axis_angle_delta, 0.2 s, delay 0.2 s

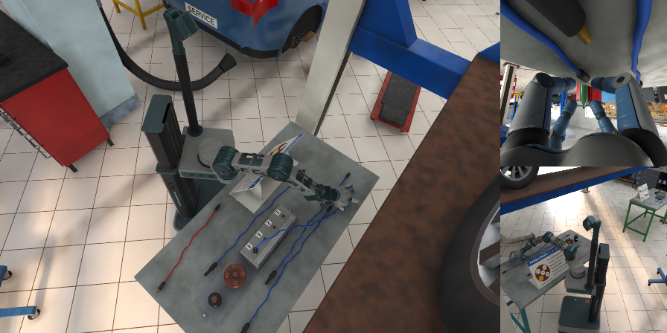R 820 -160 39, 74 26 -62, 18 82 55, 43, tips 0 -31 157, 31 0 157, 0 31 157, -31 0 158. Base. Camera 263 -809 1363, 1 52 -86, 100 6 4

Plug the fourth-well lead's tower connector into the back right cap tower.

position: 0.0 -0.1 -2.0; rotation: -0.15 -0.66 -0.73 0.1; gripper: 4.3; thumb: 0.0 0.1 0.0; index: 0.0 0.0 0.0; middle: 0.0 0.0 0.0; ring: 0.0 0.0 0.0
base: 0.0 0.0 0.0
